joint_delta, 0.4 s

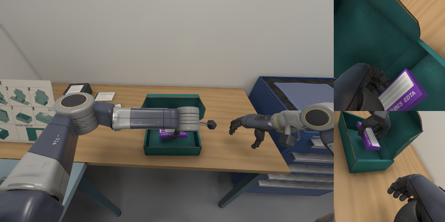R joints 85 69 -75 108 89 -75 -24, 423 -301 130, 0 1 -100, 75 67 1, 73, tips 15 3 125, 21 91 125, 4 91 126, -12 91 122, -27 89 109. L joints 1 85 -95 87 47 -93 82, 498 -33 84, 1 22 -97, -100 0 -1, 51, tips 14 -10 124, 21 -76 125, 4 -76 126, -13 -76 122, -28 -72 109. Torso joints 582. Base. Camera 115 -3 586, 71 0 -70, -1 -100 0

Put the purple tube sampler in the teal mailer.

R501499499500499500499501t501499500i500501500m500500500r500500500l499503498 L492428447460435558529485t499486499i500505500m500508498r500501500l500500500 T501 B500500500
